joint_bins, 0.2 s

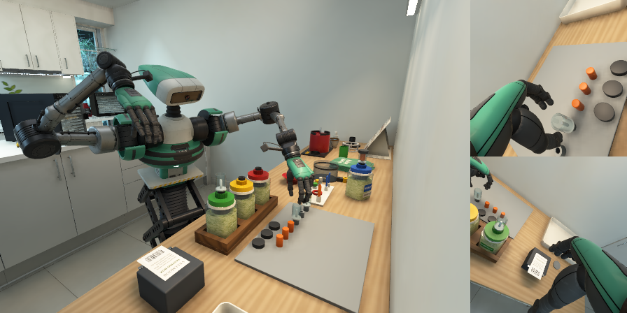R joints 116 70 -57 118 -84 98 -146, 424 -240 366, 0 -1 -100, 96 27 0, 96, tips 15 -12 123, 21 106 124, 4 106 125, -13 107 122, -28 104 102. L joints 126 50 -120 95 85 -45 33, 624 203 120, 1 0 -100, -96 28 -1, 49, tips 15 -15 124, 24 -78 125, 6 -79 125, -10 -40 66, -21 -40 60. Torso joints 190. Base. Camera 1115 -442 491, -77 58 -27, 61 79 -1

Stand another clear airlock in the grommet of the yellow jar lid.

128 128 128 128 128 128 128 255 128 128 128 128 128 128 128 128 128 128 128 128 128 128 128 127 128 128 127 127 128 129 129 128 128 128 128 128 128 128 128 128 128 128 128 128 128 128 128 128 128 128
